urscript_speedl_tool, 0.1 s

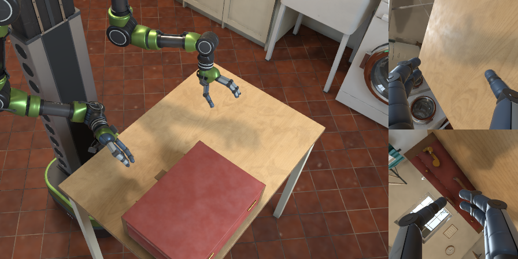R -180 1216 803, 67 39 -64, 14 77 62, 22, tips 0 -20 145, 12 19 147, -12 19 147. L 174 1213 1112, 57 68 -46, -71 69 13, 112, tips 0 66 146, 12 -63 147, -12 -64 147. Base. Camera 1323, 4 79 62, 100 -5 0

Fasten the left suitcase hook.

speedl(in_tool([0.018, -0.022, 0.018, -0.10, -0.05, 0.75]), a=5) # right
rq_move(210) # right
set_thumb([0.000, 0.000, 0.000]) # right
set_index([0.000, 0.000, 0.000]) # right
set_middle([0.000, 0.000, 0.000]) # right
speedl(in_tool([0.057, 0.046, -0.010, 0.13, 0.04, -0.24]), a=5) # left
rq_move(42) # left
set_thumb([0.000, -0.018, 0.002]) # left
set_index([0.000, 0.024, 0.001]) # left
set_middle([0.000, 0.017, 0.001]) # left
set_base([0.000, 0.000, 0.00])
